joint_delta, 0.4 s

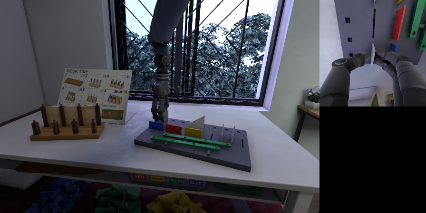R joints 99 38 -123 81 -65 12 -44, 863 -365 66, -3 -1 -100, -100 4 3, 15, tips 0 -20 176, 15 18 178, -15 18 178. Torso joints 728. Base. Camera 147 -626 367, 89 34 -31, 36 -93 1

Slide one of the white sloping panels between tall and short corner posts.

R495500500500505495501499t500502500i500498500m500498500 B500500500
